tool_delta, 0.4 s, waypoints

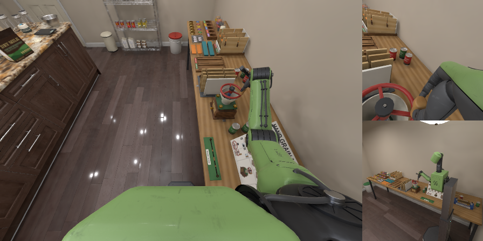R 389 521 558, -13 97 22, 80 -3 61, 13, tips 16 26 124, 16 63 125, 6 44 65, -10 42 57. Base. Head 0 58. Camera 803, 0 85 53, 100 0 0

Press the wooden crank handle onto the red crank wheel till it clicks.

R498495500500500500487t501511497i501489497m500501498r500501498 B500500500
